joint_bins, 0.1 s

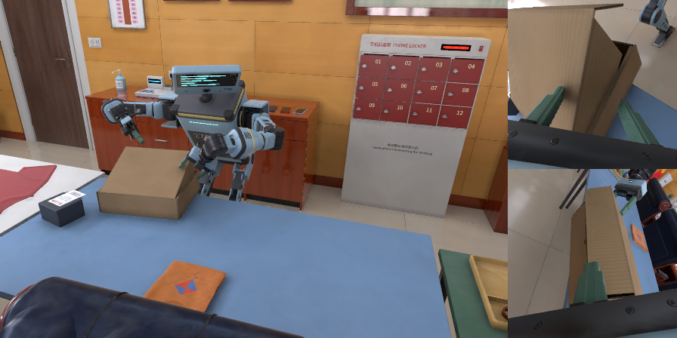R joints 127 78 -79 128 -62 41 94, 473 -191 953, 35 80 -49, 61 20 76, 0. L joints 128 37 -83 72 -50 81 51, 605 132 903, -16 -68 -71, -35 71 -61, 80. Torso joints 262. Base. Camera 1830 817 1536, -87 -28 -41, -32 95 1

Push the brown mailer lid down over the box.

132 120 124 135 94 127 168 0 128 129 128 131 127 126 128 185 128 128 128 128
